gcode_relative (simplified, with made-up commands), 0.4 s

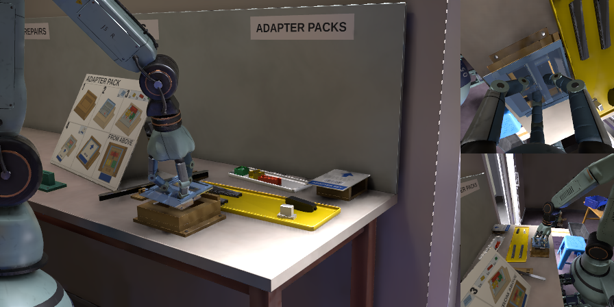R 283 -72 66, 19 10 -98, 69 -72 6, 16, tips 0 -14 146, 17 9 147, -13 7 146. Base. Camera -377 -942 414, 66 71 -24, 73 -69 -3

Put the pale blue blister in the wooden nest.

G91 G1 X-1.9 Y-2.4 Z-6.6 A-0.9 B0.6 C-0.5 S1.6
